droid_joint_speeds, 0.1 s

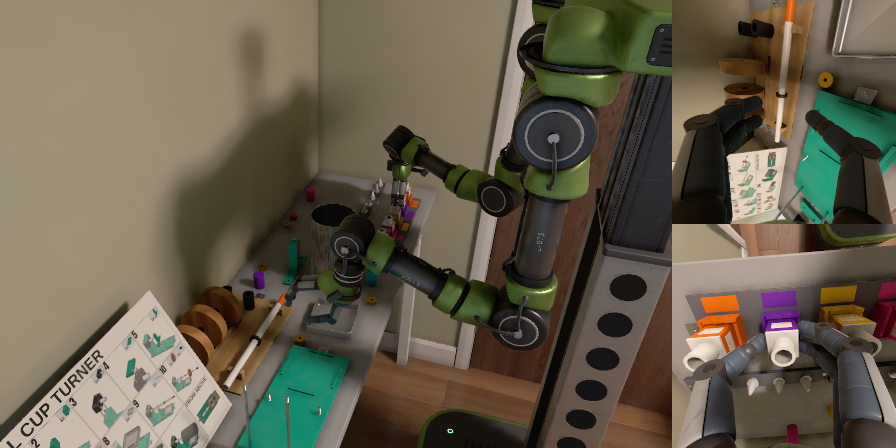R joints 27 2 99 -34 -83 -119, 428 -465 854, -2 4 -100, -1 100 4, 29, tips 0 -25 145, 12 22 147, -12 21 147. L joints -3 -8 119 0 -106 3, 506 202 929, 71 0 -71, -71 0 -71, 47, tips 0 33 145, 12 -31 147, -12 -31 147. Torso joints 684. Base. Camera 157 1104 1751, 25 -81 -53, -95 -30 2

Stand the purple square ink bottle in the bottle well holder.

[0.00, 0.00, 0.00, 0.00, 0.00, 0.00, 0.72, 0.000, -0.018, 0.000, 0.000, 0.017, 0.001, 0.000, 0.017, 0.000, 0.00, 0.00, 0.00, 0.00, 0.00, 0.00, 0.62, 0.000, 0.000, 0.000, 0.000, 0.000, 0.000, 0.000, 0.000, 0.000, 0.000, 0.000, 0.000, 0.00]
